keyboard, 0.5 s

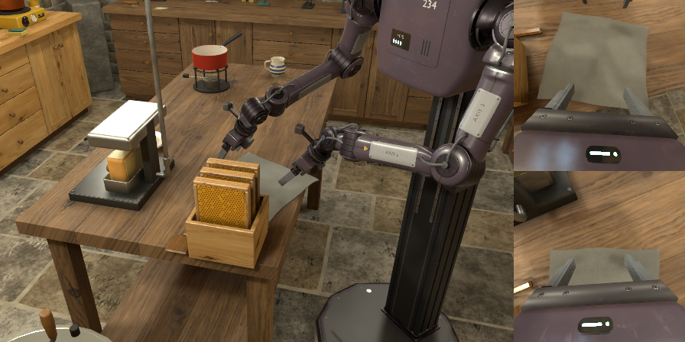R -95 775 1355, -43 86 27, 54 0 84, 93. L 105 774 1226, -53 77 35, 54 0 84, 93. Camera 1681, 0 53 85, 100 0 0

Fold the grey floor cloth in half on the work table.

R> d4 f14 w1 e1 L> a2 f16 s1 k1 e1
